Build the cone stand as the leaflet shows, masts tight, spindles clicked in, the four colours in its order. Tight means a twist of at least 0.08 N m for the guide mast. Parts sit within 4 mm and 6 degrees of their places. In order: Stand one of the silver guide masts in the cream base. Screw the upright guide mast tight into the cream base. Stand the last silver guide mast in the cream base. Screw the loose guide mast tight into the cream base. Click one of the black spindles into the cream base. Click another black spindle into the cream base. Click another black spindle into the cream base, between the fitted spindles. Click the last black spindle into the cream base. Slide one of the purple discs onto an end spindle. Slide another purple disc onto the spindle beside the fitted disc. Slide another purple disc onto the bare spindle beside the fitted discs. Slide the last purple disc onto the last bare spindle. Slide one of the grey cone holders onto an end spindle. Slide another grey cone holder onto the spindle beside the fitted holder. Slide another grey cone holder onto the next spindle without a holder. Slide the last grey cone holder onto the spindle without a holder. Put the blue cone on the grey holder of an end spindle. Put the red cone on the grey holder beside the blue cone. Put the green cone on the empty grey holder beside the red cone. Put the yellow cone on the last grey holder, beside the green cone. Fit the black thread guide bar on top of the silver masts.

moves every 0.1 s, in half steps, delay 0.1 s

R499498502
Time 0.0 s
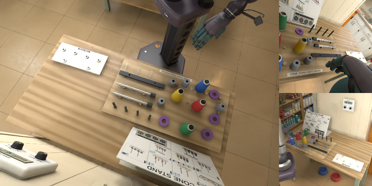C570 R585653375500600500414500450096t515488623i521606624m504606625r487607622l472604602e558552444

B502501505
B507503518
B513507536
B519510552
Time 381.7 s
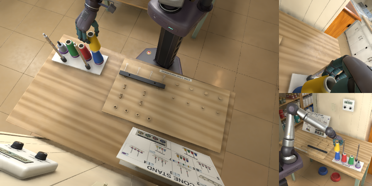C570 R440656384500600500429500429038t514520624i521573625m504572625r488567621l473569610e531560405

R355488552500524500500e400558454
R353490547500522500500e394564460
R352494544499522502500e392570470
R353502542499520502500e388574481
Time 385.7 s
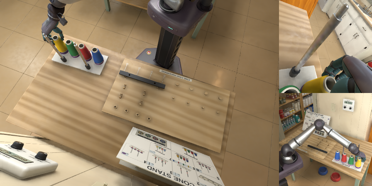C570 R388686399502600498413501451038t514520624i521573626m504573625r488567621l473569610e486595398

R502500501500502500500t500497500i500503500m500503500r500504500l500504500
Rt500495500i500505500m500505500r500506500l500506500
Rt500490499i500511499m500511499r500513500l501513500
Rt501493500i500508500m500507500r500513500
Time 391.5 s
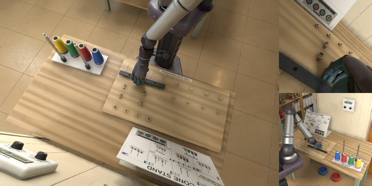C570 R509707349500600500466500406028t515525625i521565626m504568625r488569621l472569609e557579380

Rt500505500i500493500m500495500r500496500l500495500
Rt499500500i500498500m500495500r500496500l500495500
Ri500499499m500495500r500496500l500495500
Rt500503499i500495498m500499499r500493500l500493500
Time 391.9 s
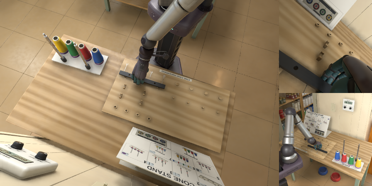C570 R509707349500600500466500406022t515525625i521562626m504563626r488564621l472563609e557579380

Rt501511498i500492498m500499499r500491500
Rt502518496i500490498m500498499r500494500
Rt502522494i499489497m500496499r500497499
Rr500496498
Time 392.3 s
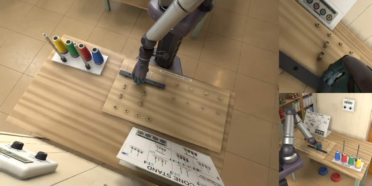C570 R509707349499600500467500406020t515526625i521560626m504561625r487560623l472557609e557579380

hold
R499492502t501520494i500489496
R499480502
R498458504
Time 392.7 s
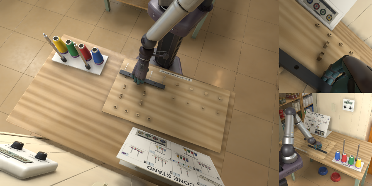C570 R509707349500600500467500406019t516527625i521561626m504561625r487559622l472557609e557578381

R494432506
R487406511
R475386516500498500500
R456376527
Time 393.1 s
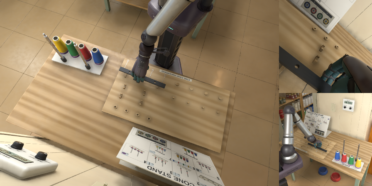C570 R508697350500600500467500406019t516527625i521561626m504561625r487559622l472557609e554566393

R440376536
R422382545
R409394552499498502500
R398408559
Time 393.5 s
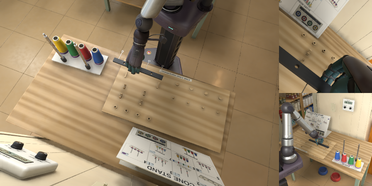C570 R499678355500600500467500405019t516527625i521561626m504561625r487559622l472557609e545554416

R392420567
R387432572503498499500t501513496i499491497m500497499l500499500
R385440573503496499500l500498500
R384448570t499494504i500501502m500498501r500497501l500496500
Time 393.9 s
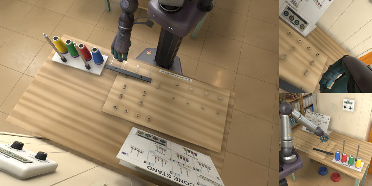C570 R482665364499600499468499405000t516542621i521552624m504557624r487556621l472556609e542552423

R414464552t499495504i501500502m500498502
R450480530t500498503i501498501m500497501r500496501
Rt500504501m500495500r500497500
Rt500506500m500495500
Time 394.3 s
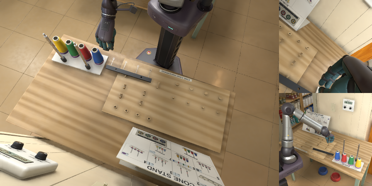C570 R469659371500600500470500405000t515538625i521552626m504554625r487552622l472553609e539552421

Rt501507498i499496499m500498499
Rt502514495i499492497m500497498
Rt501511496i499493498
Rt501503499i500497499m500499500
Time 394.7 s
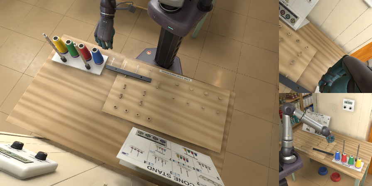C570 R469659372500600500470500405000t514543624i521551626m504551624r487551622l472553609e539552421

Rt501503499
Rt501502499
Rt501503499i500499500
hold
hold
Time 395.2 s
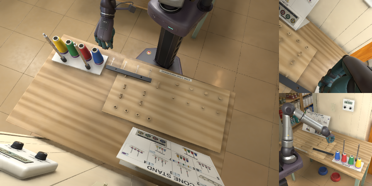C570 R469659372500600500470500405000t514540625i521549625m504550625r487551622l472553609e539552421

Rt501505498
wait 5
R502500501
R508508498t501501499i500503500m500502500r500503500l500503501
R518522491499500502500t501490501i501512502m500512502r500512501l499510501
R534542482500500504500t500480500i501520501m500518501r500523501l499520501
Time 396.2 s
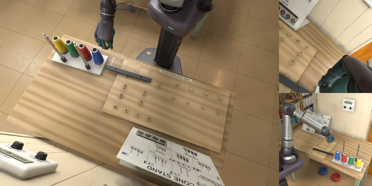C570 R469660371500600500470500405000t514540624i521551626m504552625r487553622l472554610e539552421

R551564473502500505500t500478500i500522500m500519500r501517500l500521499
R566586465502500508500t500485500i499516498m500514499l501514499
R576602459503500511500t501494500r500506499l501507499
R581612457504500514500e500530423
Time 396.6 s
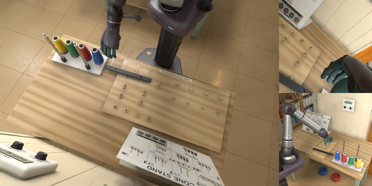C570 R477670366496600501470500405040t514519624i521573626m504573625r488572622l472576609e538554416

R583618458504500514500i500501499e515546395
R572614466505500512500e531560376
R558604472503500511500e541570375
R536582483502500508500
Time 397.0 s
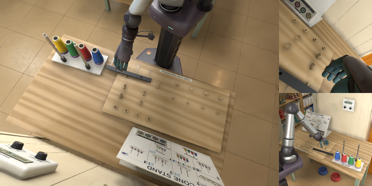C570 R489689359490599504470500405042t515518624i521575625m504575625r487576622l472578609e541562399

R518560491
R507534499
R502516501499500502500
hold
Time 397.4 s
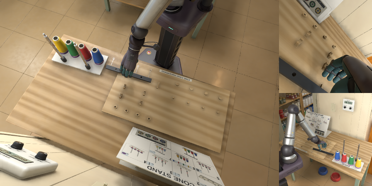C570 R493698358487599504470500405042t515518624i521575625m504575625r487576622l472578609e544569389

hold
hold
hold
R499508502
R499518502
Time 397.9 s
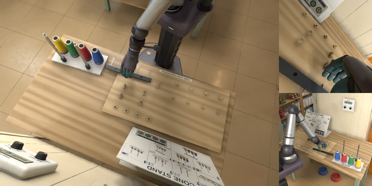C570 R493699358487599504470500404042t515518624i521575625m504575625r487576622l472578609e545569389

R499532502
R498540504t500505500i500496500m500495500r500495500l500495500
R498540504
R498534504t500505500i500496500m500495500r500495500l500495500e508542459
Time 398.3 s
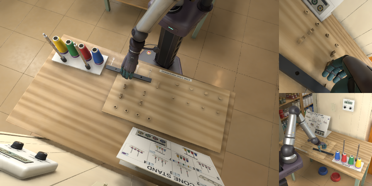C570 R492704357487599504470500405038t515521624i521573625m504572625r487574622l472575609e545575383

R501522503t500504500i500496500m500495500r500495500l500495500e516534470
R501510503498502499500t500503500i500496500m500495500r500495500l500495500e520524479
Rt500503500i500496500m500495500r500495500l500495500e515514488
R501500503500500500500t500504500i500496500m500495500r500495500l500495500
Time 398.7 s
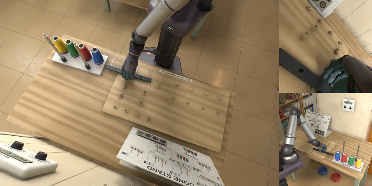C570 R493707357487599504470500405027t515525624i521568625m504566625r487567622l472569609e547579379

Rt500504500i500496500m500495500r500495500l500495500
Rt500499500i500496500m501500500r500495500l501495500
Ri500496500m500501500r500495500l501495500
Ri500496500r500500499l500495500
